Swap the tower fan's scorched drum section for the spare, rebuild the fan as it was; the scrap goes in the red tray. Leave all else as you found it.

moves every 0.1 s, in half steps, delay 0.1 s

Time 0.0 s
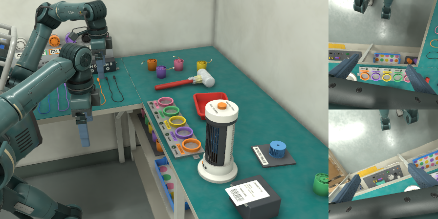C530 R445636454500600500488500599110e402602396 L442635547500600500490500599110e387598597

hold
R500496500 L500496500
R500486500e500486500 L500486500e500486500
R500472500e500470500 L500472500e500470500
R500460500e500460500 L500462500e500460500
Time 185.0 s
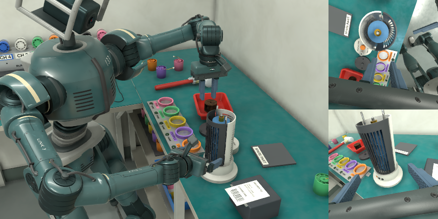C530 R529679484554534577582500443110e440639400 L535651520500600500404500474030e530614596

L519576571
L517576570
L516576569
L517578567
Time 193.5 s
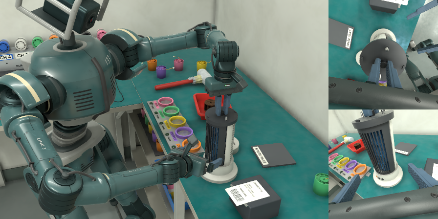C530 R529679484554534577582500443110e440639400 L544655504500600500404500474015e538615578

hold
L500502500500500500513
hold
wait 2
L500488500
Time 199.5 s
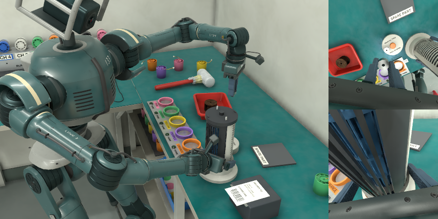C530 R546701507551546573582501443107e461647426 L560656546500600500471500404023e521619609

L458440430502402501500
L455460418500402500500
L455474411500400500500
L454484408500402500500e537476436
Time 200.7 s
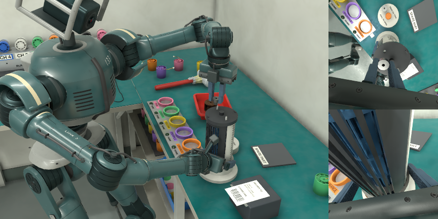C530 R546701507551546573582501443107e461647426 L540646509499600500584500446023e536610583

hold
L506502509
L512506518
L511510520
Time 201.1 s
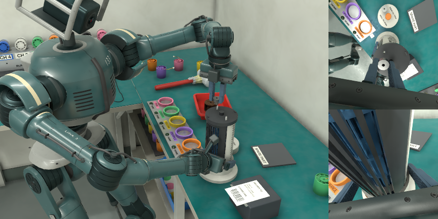C530 R546701507551546573582501443107e461647426 L541647511499600499584500446023e535611584

L506514512
L504516505
L502516501
L500516500
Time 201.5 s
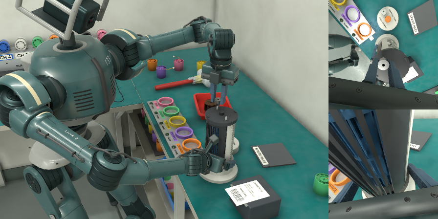C530 R546701507551546573582501443107e461647426 L542650512499600499584500446023e535612586

L500514500
L500510500
hold
hold
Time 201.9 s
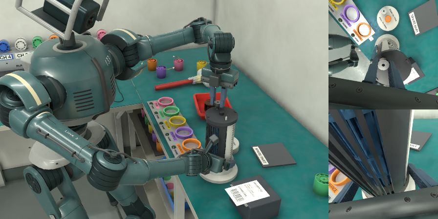C530 R546701507551546573582501443107e461647426 L542652512499600499584500446023e535613587

hold
L502498501500544500500
L502498501500586500500
L503498499500602500500
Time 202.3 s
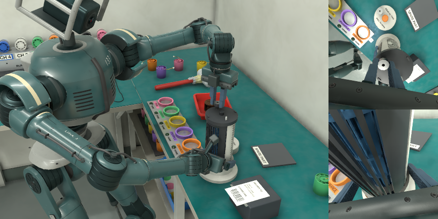C530 R546701507551546573582501443107e461647426 L542652513499600500564500423023e535614586

L503498499500604500500
L503498499498604499500e499498502
L501500498498606499500
L501500498498606499500
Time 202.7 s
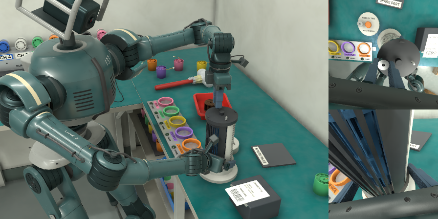C530 R546701507551546573582501443107e461647426 L542652513499600500492500400023e535614586

L501498498500606500500
L502498497499604502500
L502498497499604502500
L501500498497604501500e499498502
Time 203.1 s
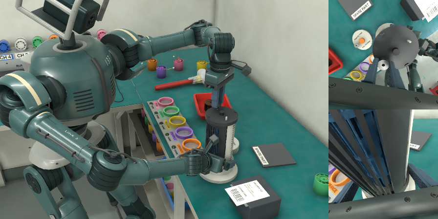C530 R546701507551545573582501443107e461647426 L542652513499600500424499435023e535616586

L501500498497604501500
L501500496497606501500
L501498496500604500500
L501500496499604502500
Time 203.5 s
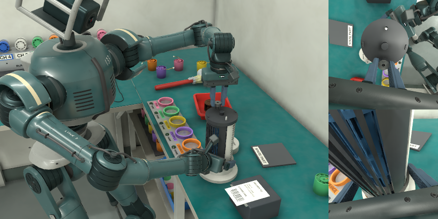C530 R546701507551545573582501443107e461647426 L542652513500600500400500508023e535616586

L499500497499604502500
L499500497497604501500
L498498496499604502500e500498500
L498498496499604502500
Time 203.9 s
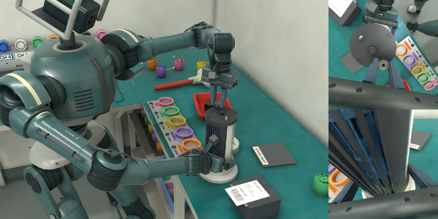C530 R546701507551546573582501443107e461647426 L542652513500600500435500576023e536617586

L498498496499604502500
L497500498499604502500
L497498498499604502500
L497498498499604502500
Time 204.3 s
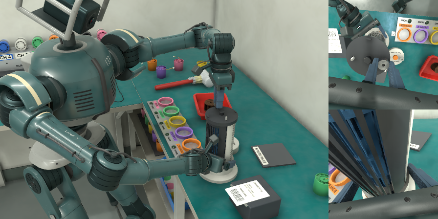C530 R546701507551546573582501443107e461647426 L542652513500600500507500600023e536618585

L497498498499604502500e500500500
L498498499499604502500
L498498499501606503500
L498498499502604501500
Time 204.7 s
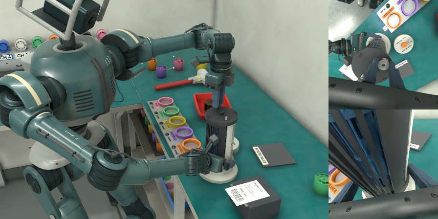C530 R546701507551546573582501443107e462647426 L542652513500600500575500566023e536619585

L498498499500596500500
L498498499499562502500
hold
L500498500500504500500
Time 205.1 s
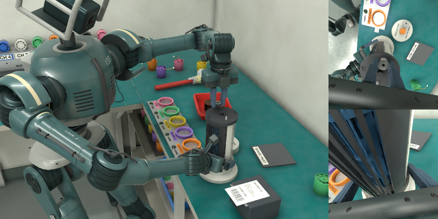C530 R546701507551546573582501443107e462647426 L542652512499600500597501525023e536620585

hold
hold
L500500500500452500509e499492502
L500500500500406500500
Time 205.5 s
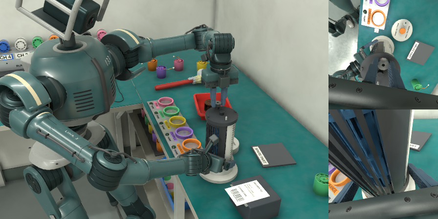C530 R546701507551546573582501443107e461647426 L542652512500600500593500538028e536619585

L500500500500390500500
L500500500501390498500
L500500500501390498500
L500500500500392500500e498490503
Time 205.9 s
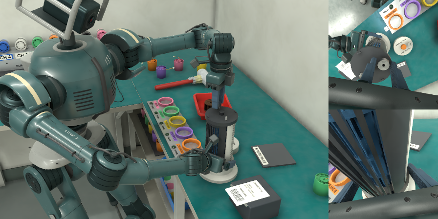C530 R546701507551546573582501443107e461647426 L542652513500600500535500594032e536619585

L500500500500390500500
L500500500500390500500
L500500500500390500500
L500500500500388500500
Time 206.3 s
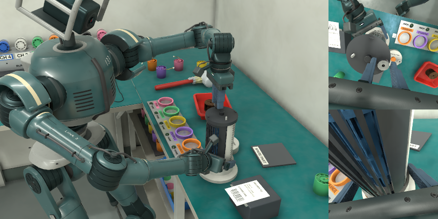C530 R546701507551546573582501443107e461647426 L542652513499600500455500589032e536617586

L501500498500388500500
L501500498500390500500e498488503
L500500500500390500500
L500500500503388499500
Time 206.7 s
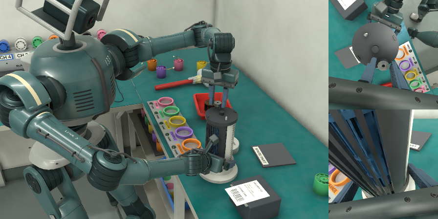C530 R546701507551546573582501443107e461647426 L542652513499600499404500527032e535616586

L500502500503388499500
L501500498501390498500
L500500500500390500500
L500500500500390500500
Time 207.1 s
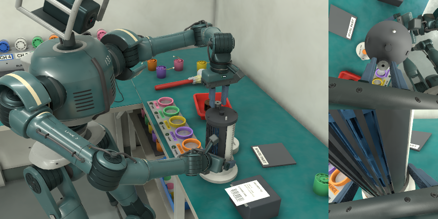C530 R546701507551546573582501443107e461647426 L542652513499600500415499447032e535616586

L500500500501388498500e499494502
L501500498501388498500
R502500497500500500500 L501500498500388500500
L500502500500390500500e498492503
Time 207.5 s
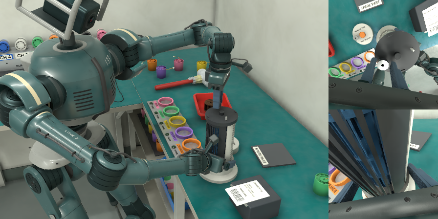C530 R546701507551546573582501443107e461647426 L542652512499600499483499402032e535615586

L500500500501390498500
L500498500501390498500
L500500500500392500500
L500502500500390500500
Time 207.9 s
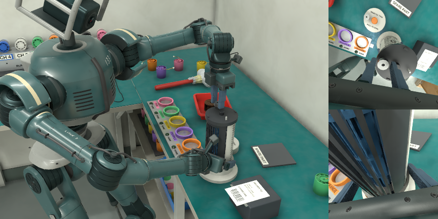C530 R546701507551546573582501443107e461647426 L542652513500600499560500420032e535614587

L501500498502388501500e499490502
L501500498502404501489
L501500498500480500500
L500502500500564500500
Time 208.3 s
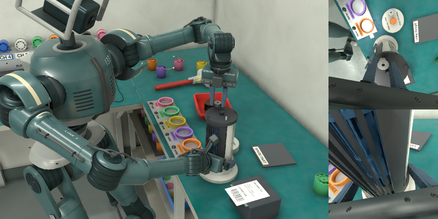C530 R546701507551546573582501443107e461647426 L542652512500600500593500463024e535612587

L500500500500604500500
L500500500499612502500
L500500500499612502500
L501500498500610500500e500498500
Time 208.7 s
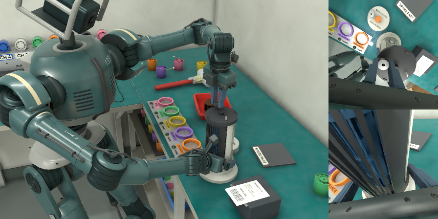C530 R546701507551546573582501443107e461647426 L542652513499600500539500408023e535614586

L501500498500610500500
L501500498499610502500
L501500498499612502500
L501500498497610501500
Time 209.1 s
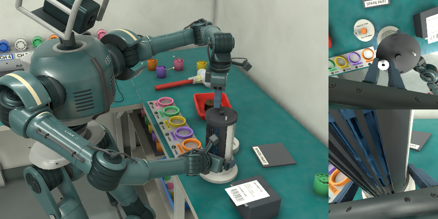C530 R546701507551545573582501443107e461647426 L542652513499600500458500409023e535615586

L501500498497612501500
L502502497498612499500
L501500496500610500500e501500498
L499502497499610502500
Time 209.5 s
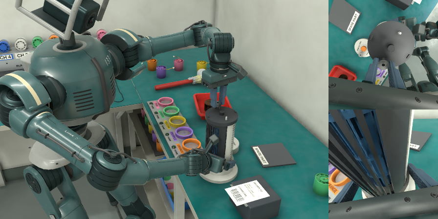C530 R546701507551545573582501443107e461647426 L542652513500600500405500470023e535616586

L499502497499610502500
L499502497499612502500
L499500497499612502500
L499500497499610502500e500500500
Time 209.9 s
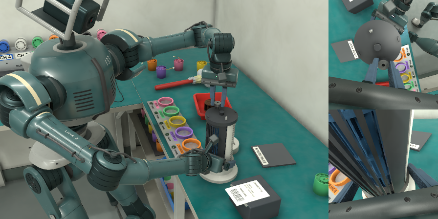C530 R546701507551546573582501443107e461647426 L542652513500600500413500550023e536617586

L498500496499610502500
L498500496499610502500
L498500496499612502500
L498500499499612502500
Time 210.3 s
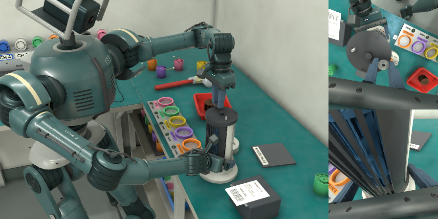C530 R546701507551546573582501443107e461647426 L542652513500600500479500598023e536618585

L498500499499610502500e499498502
L498500499501610503500
L498500499501612503500
L498500499499612502500
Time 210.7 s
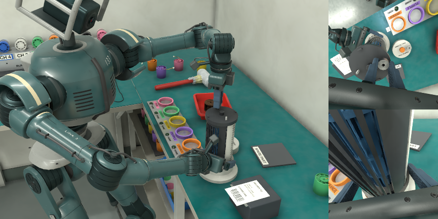C530 R546701507551546573582501443107e461647426 L542652513500600500558500582023e536618585

L498500499499610502500
L498500499499604502500
L498500499500566500500
L500500500500524500500
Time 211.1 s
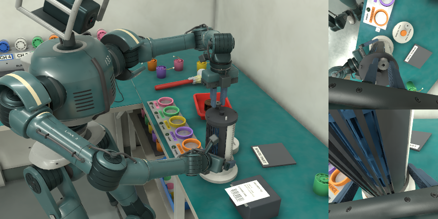C530 R546701507551546573582501443107e461647426 L542652512500600500596500527023e536619585

hold
hold
L500500500500454500509
L500500500500408500500e498488503
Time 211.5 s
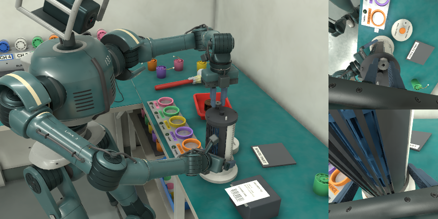C530 R546701507551546573582501443107e461647426 L542652513500600500593500537025e536619585

L500500500500390500500
L500500500502388501500
L500502500502388501500
L500502500501390498500
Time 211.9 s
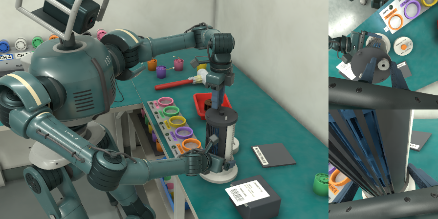C530 R546701507551546573582501443107e461647426 L542652513499600500535500594032e536618585

L500500500501390498500
L501500498500388500500
L501500498500388500500e499492502
L500500500501390498500
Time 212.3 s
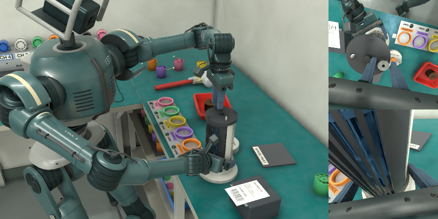C530 R546701507551546573582501443107e461647426 L542652512499600500454500589032e536617585

L500500500501390498500
L500500500500388500500
L501500498500390500500
L501500498500388500500e498488503
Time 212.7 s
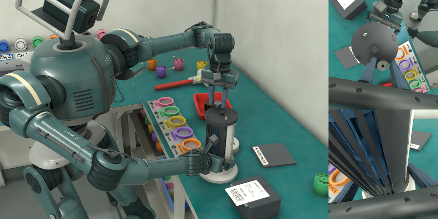C530 R546701507551546573582501443107e461647426 L542652512499600500404499527032e536617586

L500500500501390498500
L502500501501390498500
L500502500500390500500
L501500498500388500500
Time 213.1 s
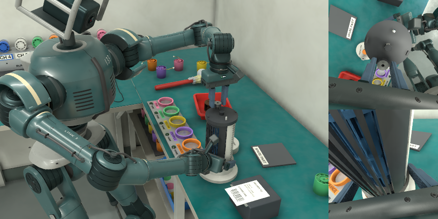C530 R546701507551545573582501443107e461647426 L542652513499600500416499446032e535615586

L500500500500390500500
L500500500501390498500
L500500500501390498500e498488503
L501500498500390500500
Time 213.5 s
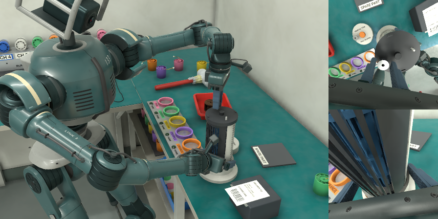C530 R546701507551545573582501443107e461647426 L542652513500600500482500402032e535614586

L501500498500390500500
L501500498502392501500
L500500500502392501500
L500500500500388500500
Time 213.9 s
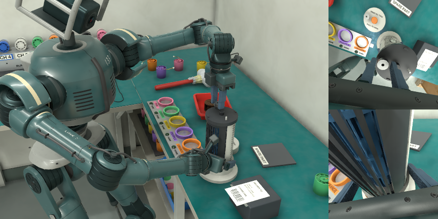C530 R546701507551545573582501443107e461647426 L542652512499600500561500420032e535614586

L500500500501390498500
L500500500501406498489e498490503
L500502500500482500500
L502500501499564502500
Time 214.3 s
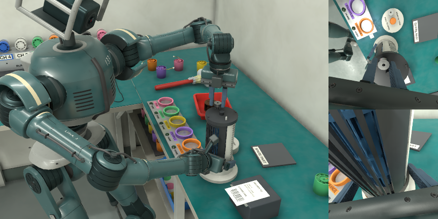C530 R546701507551545573582501443107e461647426 L542652512500600499593500463024e535612587

L500500500501604503500
L500500500500610500500
L501500498500612500500
L501500498500612500500
